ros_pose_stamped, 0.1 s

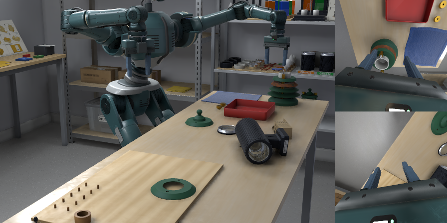R 442 -418 1004, 0 0 -100, 32 95 0, 60. L 521 357 960, 0 -1 -100, -98 -19 0, 74. Base. Camera 1707 -1483 1311, -70 67 -27, 69 72 -1
right_pose: {position: {x: 0.4424, y: -0.4180, z: 1.0045}, orientation: {x: 0.160, y: 0.987, z: 0.000, w: 0.002}}
right_gripper: {position: 0.0604}
left_pose: {position: {x: 0.5210, y: 0.3568, z: 0.9600}, orientation: {x: 0.773, y: -0.634, z: 0.006, w: 0.004}}
left_gripper: {position: 0.0743}
base: {forward: 0.0000, left: 0.0000, turn_left: 0.000}

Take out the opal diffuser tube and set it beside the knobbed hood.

right_pose: {position: {x: 0.4425, y: -0.4178, z: 1.0045}, orientation: {x: 0.160, y: 0.987, z: 0.000, w: 0.002}}
left_pose: {position: {x: 0.5264, y: 0.4037, z: 0.9545}, orientation: {x: 0.809, y: -0.588, z: 0.007, w: -0.001}}
base: {forward: 0.0001, left: 0.0000, turn_left: 0.000}
